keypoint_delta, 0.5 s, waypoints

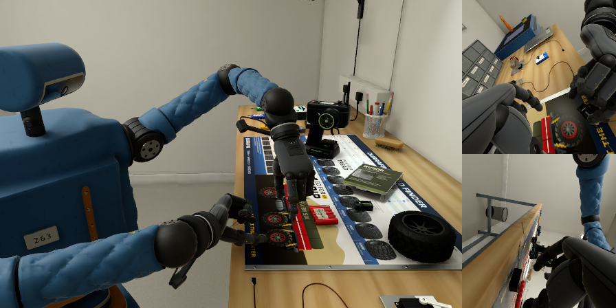R 38 387 559, 86 44 27, -20 -20 96, 28, tips 17 15 124, 26 77 125, 6 44 75, -13 41 67. L 113 353 596, 0 100 -1, -27 1 96, 48, tips 17 -2 123, 28 -90 125, 6 -44 74, -13 -40 67. Camera 1333, -1 37 93, 100 3 0

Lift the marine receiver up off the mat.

R500500500499499503501501495t500500500i500499499m500500500r500500500 L540501525472499478530500524t500500500i500500500m500500500r500500500
